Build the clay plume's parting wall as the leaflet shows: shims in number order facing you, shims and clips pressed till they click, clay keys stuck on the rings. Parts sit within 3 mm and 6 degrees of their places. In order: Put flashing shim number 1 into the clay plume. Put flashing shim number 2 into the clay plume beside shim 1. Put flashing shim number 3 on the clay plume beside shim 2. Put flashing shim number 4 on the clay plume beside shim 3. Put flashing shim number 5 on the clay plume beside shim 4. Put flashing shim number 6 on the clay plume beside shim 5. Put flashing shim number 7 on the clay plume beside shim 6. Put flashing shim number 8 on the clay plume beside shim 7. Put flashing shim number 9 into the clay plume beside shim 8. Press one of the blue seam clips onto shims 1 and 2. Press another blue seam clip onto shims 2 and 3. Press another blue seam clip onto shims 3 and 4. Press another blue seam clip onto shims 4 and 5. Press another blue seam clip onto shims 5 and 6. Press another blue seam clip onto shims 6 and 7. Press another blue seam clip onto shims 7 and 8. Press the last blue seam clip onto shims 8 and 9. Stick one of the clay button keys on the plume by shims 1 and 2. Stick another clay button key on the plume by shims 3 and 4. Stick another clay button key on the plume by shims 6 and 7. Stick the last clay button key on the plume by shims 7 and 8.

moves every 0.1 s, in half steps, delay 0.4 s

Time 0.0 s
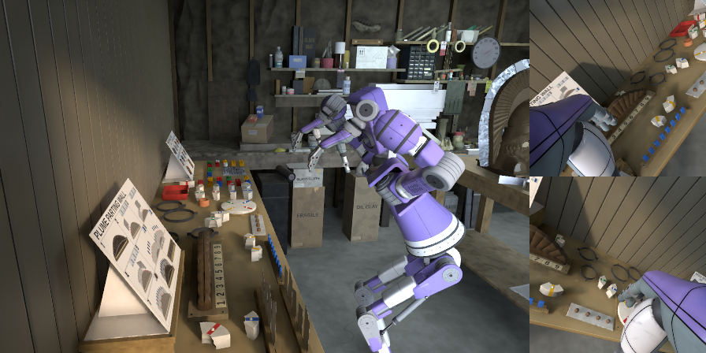C516 R546582654500600500402500518096t515488623i521606624m504606625r487607622e583560720 L553577559500600499598500482096t515512623i521394624m504394625r487393622e633571529

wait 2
Li501500500r500511501
Li502500500m501500500r500542494
Li502500500m502500500r502563467
Lr503549448
Lr502521457
Lr501502478
Lr500500492
Li500502501
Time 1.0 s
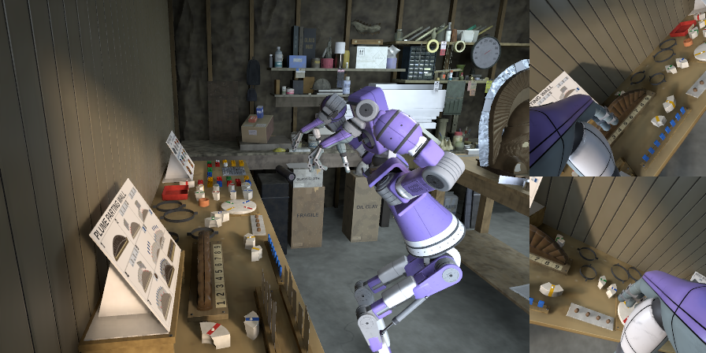C516 R546582654500600500402500518096t515488623i521606624m504606625r487607622e583560720 L553577559500600499598500482096t515512623i523395624m505394625r489451601e633571529

R506500513 Lt500494501i500509501m500506500r500500499
R515500533 Lt500489501i500514501m500512500
R524500559 Lt500488501i501512500m500512500
R532500579 Lt500487500i501510500m500512500
R536500589 Lt500488500i500511500m500512500
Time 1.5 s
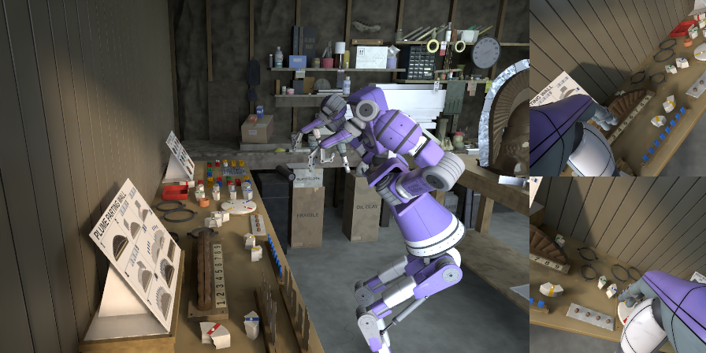C516 R546582655500600500402500518096t515488623i521606624m504606625r487607622e583560720 L553577559500600500598500482096t515512623i523396625m506394625r490460566e633571529

R540500595 Lt500487500i500511500m500512500
R540500595e556528576 Lt500488500i500511500m500512500
R541500597e563530571 Lt500489500i500512500m500512500
R540500595e565536567 Lt500490500i500513500m501512500
R539500596 Lt500491500i500506500m501511500
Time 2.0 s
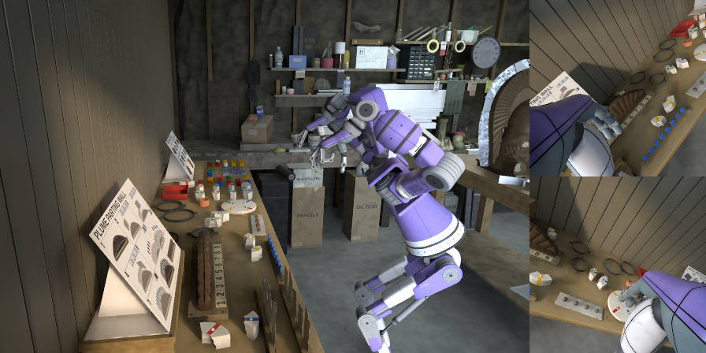C516 R553582671499600500402499518096t515488623i521606624m504606625r487607622e590564736 L553577559500600500598500482066t515494624i524415626m506412625r490460566e633571529

R539500596 Lt500491500i500505500m500505500
R541498597 Lt500497500m500504500
R540498595 Lt500499500i500502500m500501500
R539500594 Lt500496499i500503499m500504499r500500499
R539500594e575540528 Lt500498500i500501500m500501500
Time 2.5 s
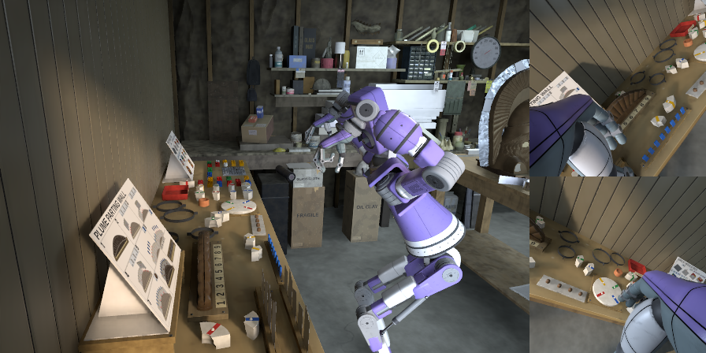C516 R564582698499600500402499517096t515488623i521606624m504606625r487607622e607574755 L553577559500600500598500482030t515477624i524433626m507431625r490460566e633571529

R539500594e575536520
R540500595e575538516 Li500499500
R538500592e566534510 Lr500500501
R531502580e551528505
R517502548
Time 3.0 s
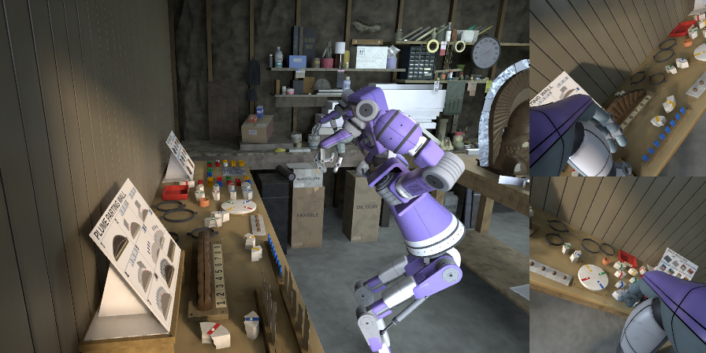C516 R577582727500600500402500517096t515488623i521606624m504606625r487607622e627587766 L553577559500600500598500482020t515471624i524436625m506436625r490460566e633571529

R504502517
R499500503
hold
hold
hold
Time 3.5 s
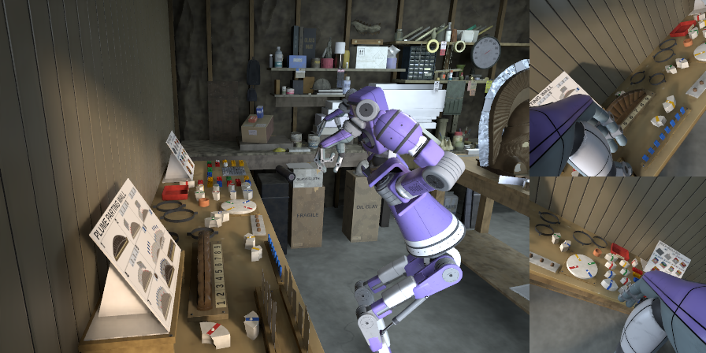C516 R585583746500600500402500517096t515488623i521606624m504606625r487607622e642595769 L553577559500600500598500482021t515472624i524436625m506436625r490460566e633571529

R499496498 L500496500
R502488499e504488500 L500486500e490498492
R502474499499500503500e507476500 L502474499e485492488
R502462499e503466498 L502464499e486478490
R500454500e496458498 L503454501e490468495
R500450500e493454497 L500450500e492462498
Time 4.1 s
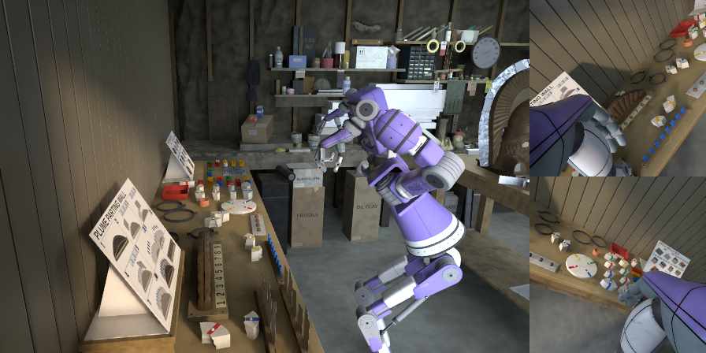C516 R585582746500600500402500518096t515488623i521606624m504606625r487607622e642595769 L553576559500600499598500482021t515472624i524436625m506436625r490460566e633570529

R500460500e497460499 L500458500501500502500e495466496
R500460500e502462499 L500460500e497466495
R503458501e502460499 L500458500e498462497
R503458501e502460499 L500458500e498460497
R500458500e502458499 L502458499e498460497
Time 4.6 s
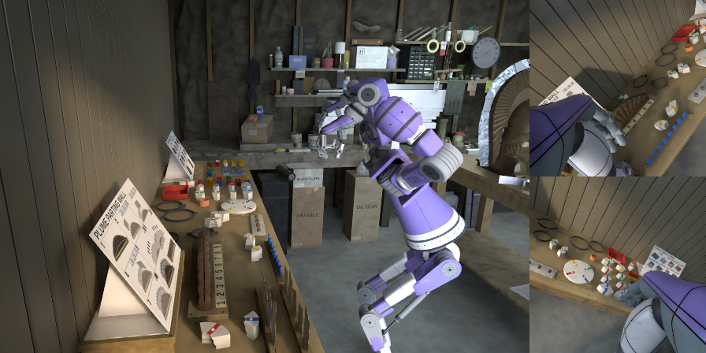C516 R585571746499600500402499518096t515488623i521606624m504606625r487607622e642585768 L554566559500600500598500482021t515472624i524435625m506436625r490460566e630563527

R500458500e502460499 L502460499e501460497
R502458499501500502500e502460499 L500458500e501460497
R502456499e502458499 L501456502e501458497
R500460500e502460499 L500460500e502460496
R500458500e502458499 L500458500e502458496
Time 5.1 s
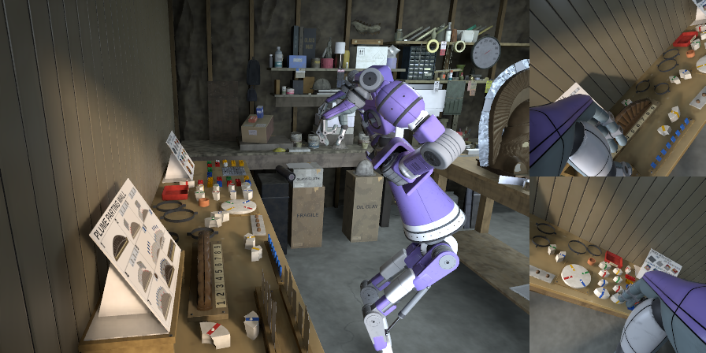C516 R585559746499600500402499518096t515488623i521606624m504606625r487607622e642573768 L554553559499600500598501482021t515472624i524435625m506436625r490460566e629553526

R500462500e502460499 L500462500e502458496
R498462501e502462499 L500464500e502458496
R497468499e502466499 L498468501e501460494
R496482500499500498500e509474499 L494482502e500468493
R496496500 L494494502499500498500e497484495
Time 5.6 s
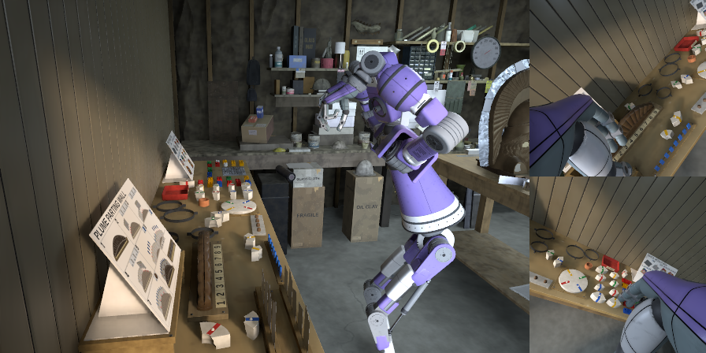C516 R585547746498600500402498518096t515488623i521606624m504606625r487607622e643562767 L554541559499600500598501482021t515472624i524435625m506436625r490460566e629541526

L496502500
R498500501
R500496500500500500500
hold
R502498499
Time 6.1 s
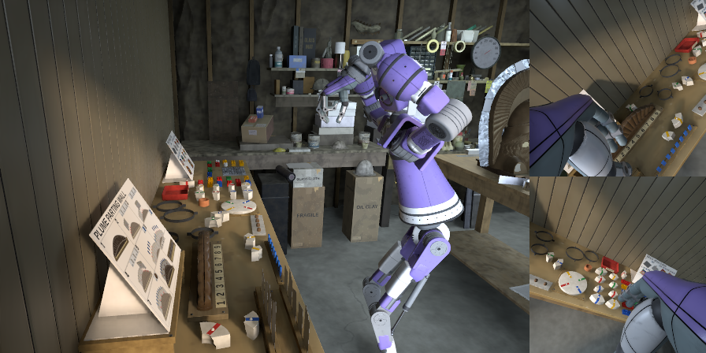C516 R584542746499600500402499518096t515488623i521606624m504606625r487607622e644554767 L553537559500600499598500482021t515472624i524435625m506436625r490460566e629532524

B504500505
B511500516
B520500529
B529501542
B537501553
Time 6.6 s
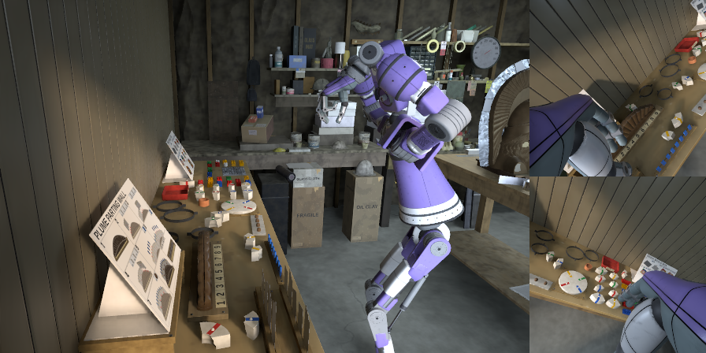C516 R584542746499600500402499518096t515488623i521606624m504606625r487607622e644554767 L553536559500600500598500483021t515472624i524435625m506436625r490460566e629532524

B543502562
B547502567
B550503572
B551503574
B551503574
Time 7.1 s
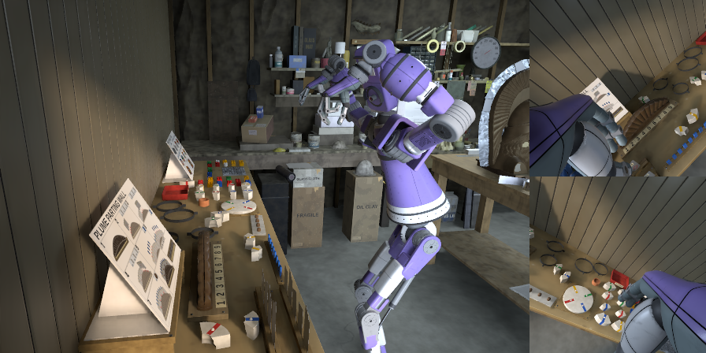C516 R555542737499600499400499503096t515488623i521606624m504606625r487607622e615554767 L552536547500600500600500497021t515472624i524435625m506436625r490460566e631532524

B548502570
B545502565
B538502556
B533501547
B524500534
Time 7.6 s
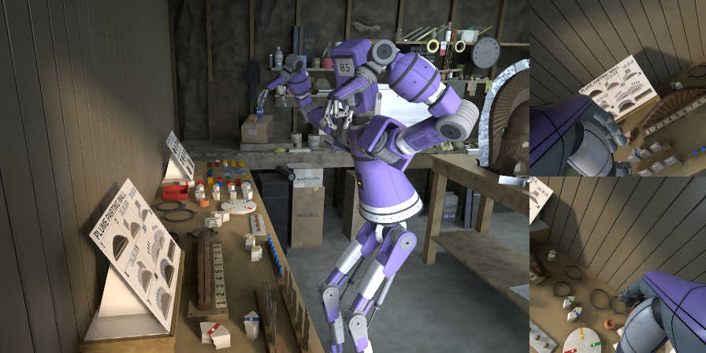C516 R504542709500600499403500475096t515488623i521606624m504606625r487607622e555554754 L553536525500600500597500525021t515472624i524435625m506436625r490460566e636532525

B515500523
B506500511
hold
hold
hold
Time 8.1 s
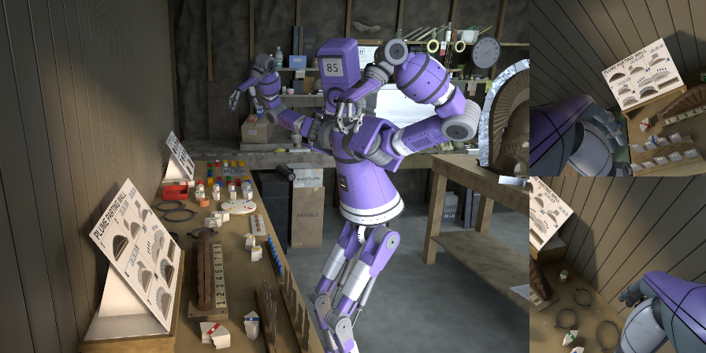C516 R476542683500600499409500458096t515488623i521606624m504606625r487607622e514554735 L557536511500600500591500542021t515472624i524435625m506436625r490460566e639532526

hold
hold
hold
hold
L499500498
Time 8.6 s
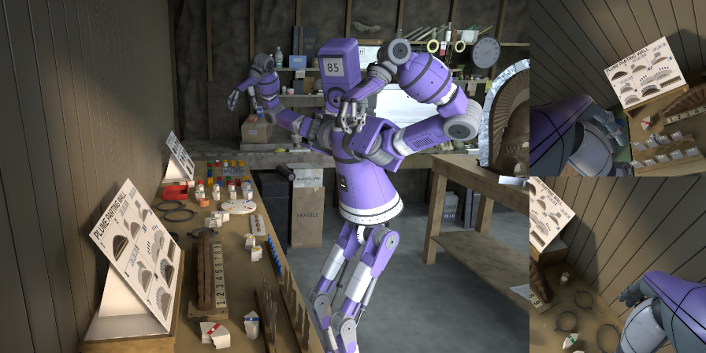C516 R475542682500600499410499457096t515488623i521606624m504606625r487607622e511554733 L559536511500600500590500543021t515472624i524435625m506436625r490460566e640532527

L496506491501500502500
L494514476500502504500
L487526458502504506500
L481540441501504509500
L473556429501506509500e476566459
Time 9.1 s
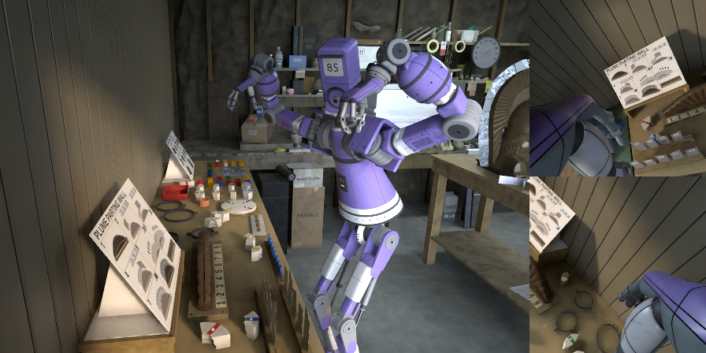C516 R475542682500600499410499457096t515488623i521606624m504606625r487607622e511554733 L558536510500600500590500543021t515472624i524435625m506436625r490460566e640532527

L464572423501506509500
L454592418501506509500
L447604422500508507500
L437620431499508506500e445598467
L429632446498510504500e439608475
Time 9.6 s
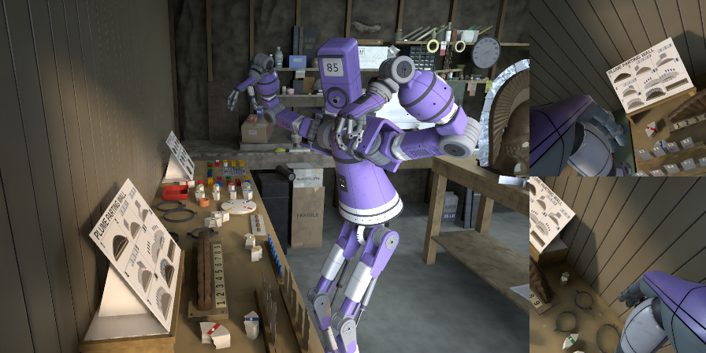C516 R475542682500600499410499457096t515488623i521606624m504606625r487607622e511554733 L553547496493600502592506539021t515472624i524435625m506436625r490460566e637543519

L422640460497512502500e433606484
L422636475494512499500e435594495
L421630492493514497500e435586502
L424620508493514497500e439576509
L434600516493512497500e447564513
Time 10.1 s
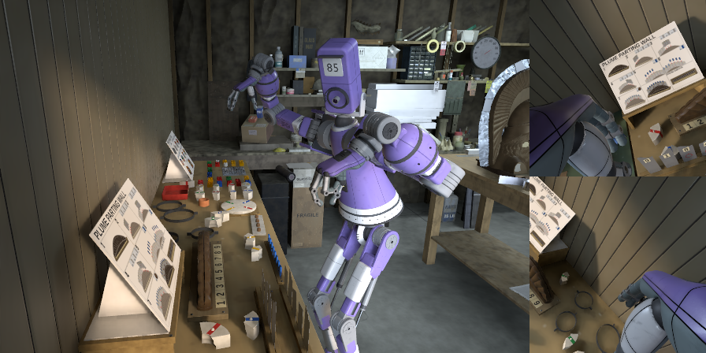C516 R475542682500600499410499457096t515488623i521606624m504606625r487607622e511554733 L536580477488599503594511531021t515472624i524435625m506436625r490460566e623569510

L445582519493512497500e457550514
L457564518496510498500e465536513
L471538514497506499500e478522510
L488516508e491510504
hold
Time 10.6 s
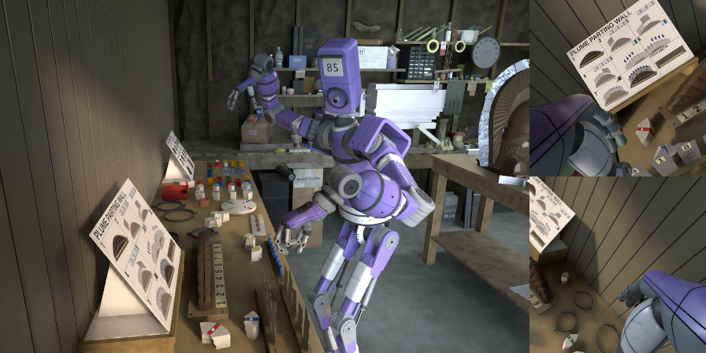C516 R475542682500600499410499457096t515488623i521606624m504606625r487607622e511554733 L516612477491600500598509518021t515472624i524435625m506436625r490460566e606592511

hold
hold
hold
L489522498
L477544498
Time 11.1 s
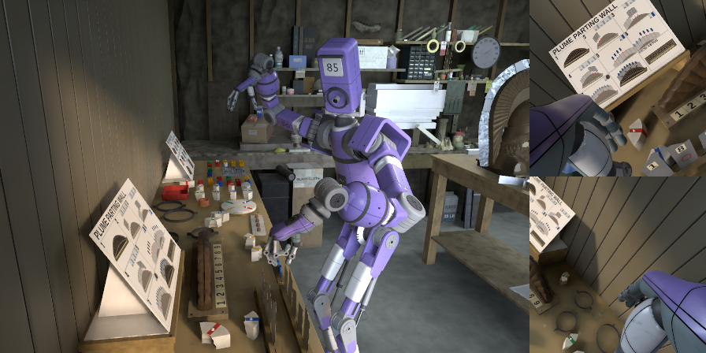C516 R475542682500600499410499457096t515488623i521606624m504606625r487607622e511554733 L511619480492600499599509514021t515472624i524435625m506436625r490460566e601598513

L473558499
L473564499
L480556499
L487542499
L494522499
L498506501
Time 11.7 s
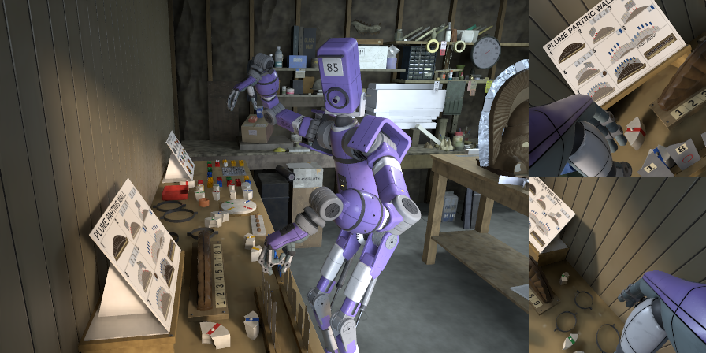C516 R475542682500600499410499457096t515488623i521606624m504606625r487607622e511554733 L507627480491600499599509514021t515472624i524435625m506436625r490460566e598601515

hold
hold
L498520508t500497500i500502500m500503500
L498540516t500495500i500505500m500505500
L500548512t500495500m500505500
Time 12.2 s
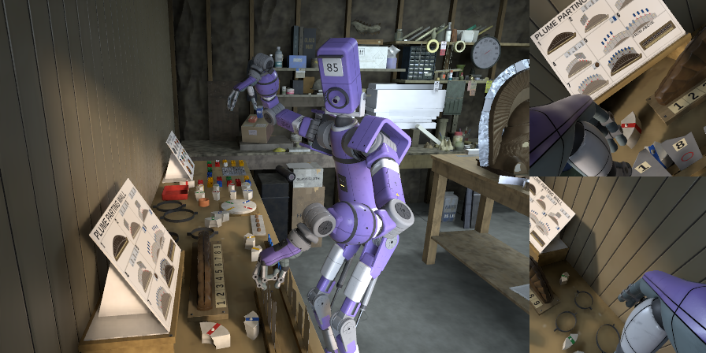C516 R475542682500600499410499457096t515488623i521606624m504606625r487607622e511554733 L504637479492600499599509514021t515472624i524435625m506436625r490460566e595604517

L499544503t500495500i500505500m500506500
L500538500t500495500i500505500m500505500
L500528500t500495500i500505500m500506500
L501514502t500495500i500505500m500506500
L500504500t500495500i500505500
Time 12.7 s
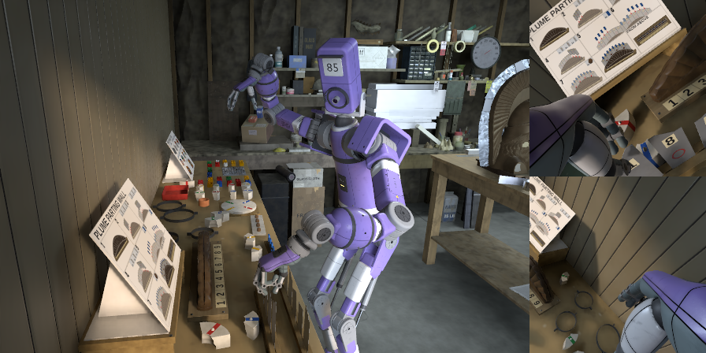C516 R475542682500600499410499457096t515488623i521606624m504606625r487607622e511554733 L504643482491600499599509514013t515467625i524439625m507440625r490460566e596607518

Lt500497500i500502500m500501500
Lt501490496i499504498m499505497r500500498
Lt502481492i497508496m499510494r500500497
L500498500t503476488i497511494m499513492r500500497
L500486500i497510495r500500497
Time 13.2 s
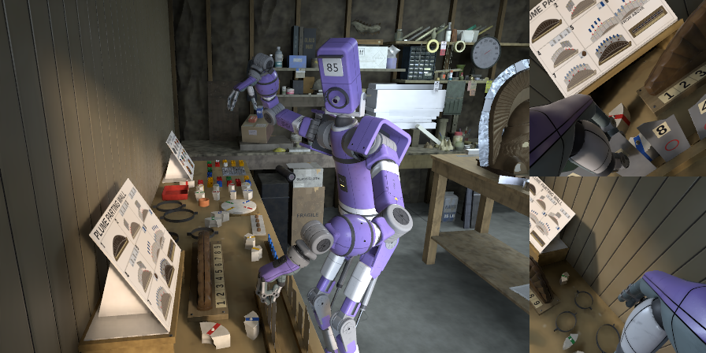C516 R475542682500600499410499457096t515488623i521606624m504606625r487607622e511554733 L504650482491600499599509514000t515461625i524447626m507448626r490460566e595609520

L500472500t502476489i497511495m497513493r500500497
L500456500r500500497
L500442500i498511496r500500497
L500426500
L500414500m502511494r500499497
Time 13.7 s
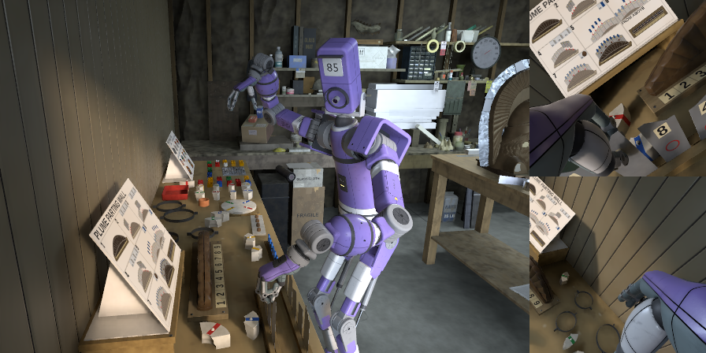C516 R475542682500600499410499457096t515488623i521606624m504606625r487607622e511554733 L504649482492600499599509514000t516459624i523448624m509449625r490460563e595609520

L497408502
L494404506
L483402514r500499499
L472412523
L455424537
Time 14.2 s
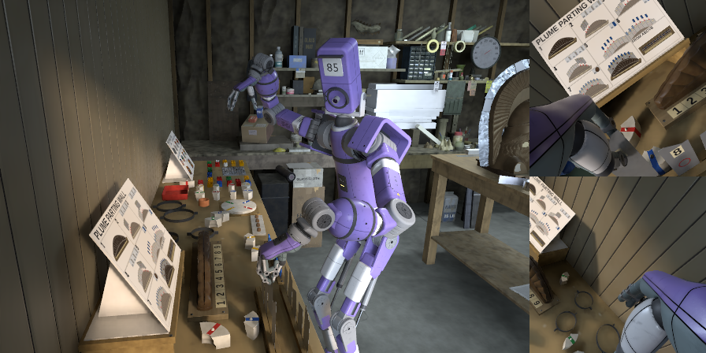C516 R475542682500600499410499457096t515488623i521606624m504606625r487607622e511554733 L504631482491600499599509515000t514459624i523448625m504450625r490460558e595603516

L441442548r500499499
L432468556
L425492561
L422512560
L422524553
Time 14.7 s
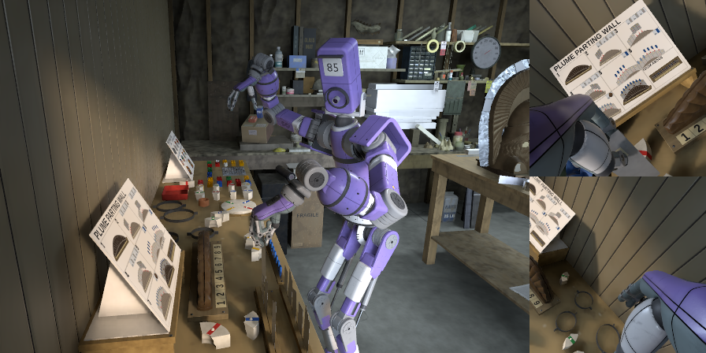C516 R475542682500600499410499457096t515488623i521606624m504606625r487607622e511554733 L497606487491600499599509515000t515459624i523448625m506449625r490458556e586594513

L422540546
L425550535
L429564522
L437568512
L447566506
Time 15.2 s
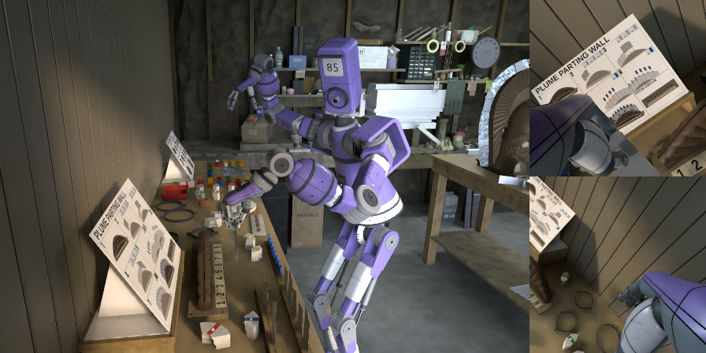C516 R475542682500600499410499457096t515488623i521606624m504606625r487607622e511554733 L477605503492600499599508515000t515459624i523448625m506449625r490457556e568594519

L458556498
L471546495
L481534496
L491518497
hold
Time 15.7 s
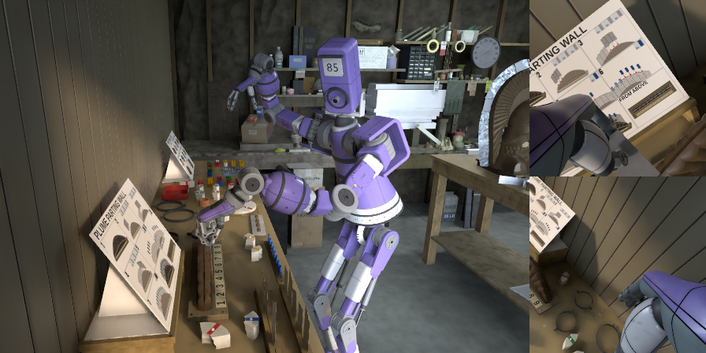C516 R475542682500600499410499457096t515488623i521606624m504606625r487607622e511554733 L458621509492600500599508514000t515459624i523448625m506449625r490457556e555596528

hold
hold
L502502499499502503500
L503506501499506503500
L503508501500510504500
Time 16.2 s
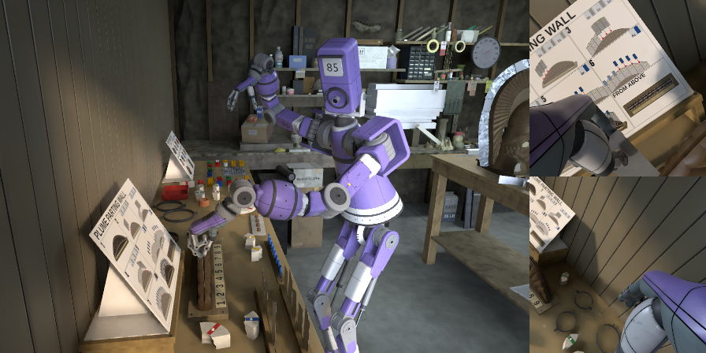C516 R475542682500600499410499457096t515488623i521606624m504606625r487607622e511554733 L453629508492600499599509514000t515459624i523448625m506449625r490457556e551596532

L501510502502510503500
L501512502501508502500
L499510503
L501510502t502477489
L500510500
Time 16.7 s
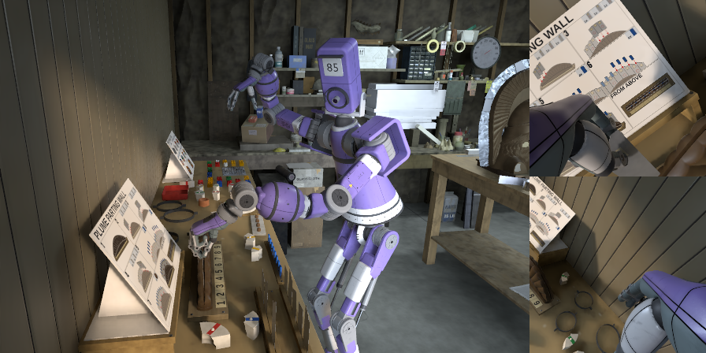C516 R475542682500600499410499457096t515488623i521606624m504606625r487607622e511554733 L454630508489599500599511509000t515459624i523448625m506449625r490457556e552597531

L500510500
L500510500
L500512500
L500512500
L500512500
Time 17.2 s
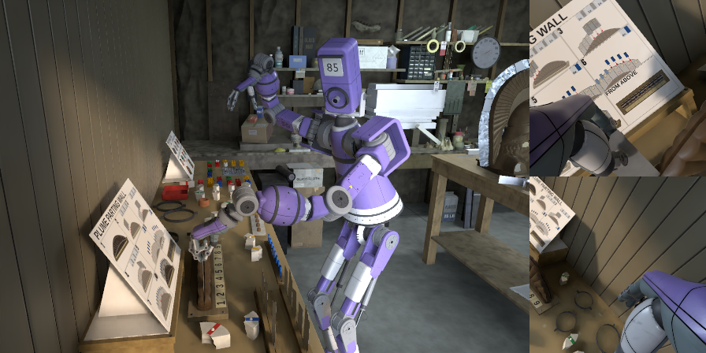C516 R475542682500600499410499457096t515488623i521606624m504606625r487607622e511554733 L454633509488599500599512507000t515459624i523448625m506449625r490457556e552598532

L500510500
L500510500
L500510500
L500510500
L500510500
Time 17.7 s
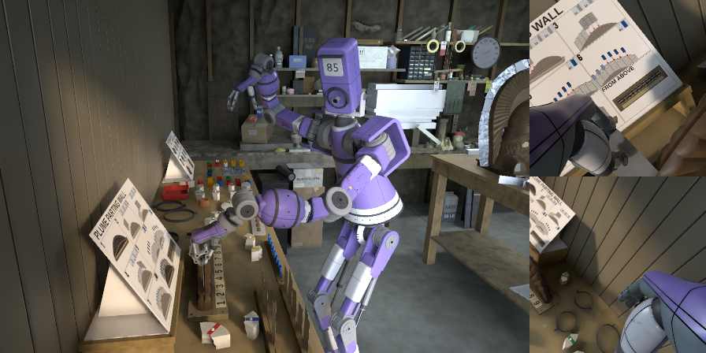C516 R475542682500600499410499457096t515488623i521606624m504606625r487607622e511554733 L454636509488599500599511507000t515459624i523448625m506449625r490457556e552599532

L500510500
L500510500
L500510500
L500510500t501477490
L500508500
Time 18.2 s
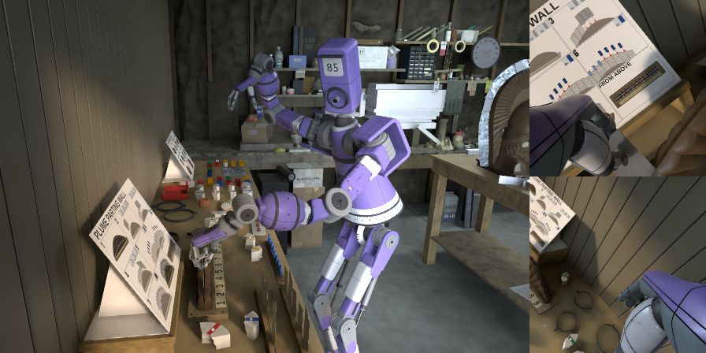C516 R475542682500600499410499457096t515488623i521606624m504606625r487607622e511554733 L454639509488599500599512507000t515459624i523448625m506449625r490457556e553600533

hold
hold
hold
L500502500t502470485i497514493m499515491
L500508500t503468484i497515493
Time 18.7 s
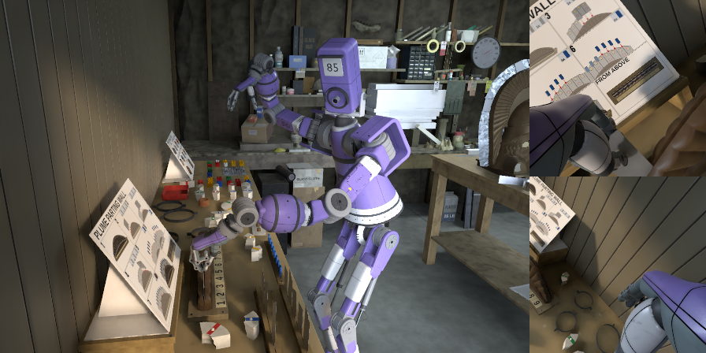C516 R475542682500600499410499457096t515488623i521606624m504606625r487607622e511554733 L454641509488599500599512507000t515459624i523448625m506449625r490457556e552601534

L500512500
L502512499m500516491
L502518499
L502522499
L502526499
L502530499
L503534501t505467483
